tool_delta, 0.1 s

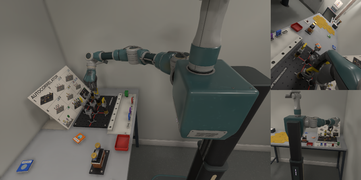R -314 535 804, 0 100 1, -9 1 -100, 4, tips 15 36 124, 24 55 125, 6 55 125, -10 42 56, -22 41 51. Base. Camera 698, -3 57 82, 100 5 0

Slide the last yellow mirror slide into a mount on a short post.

R499501504502500500496t501510497i499495498m500494497r500500500l500500500 B500500500
